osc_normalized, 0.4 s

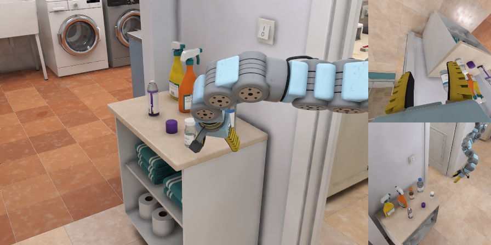R 628 92 163, 36 -43 -83, 76 65 0, 74. Base. Camera -125 640 678, 78 -45 -43, -51 -86 -1

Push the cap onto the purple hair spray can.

[0.000, 0.000, 0.000, 0.000, 0.000, 0.000, -0.61, 0.216, 0.005, 0.000]
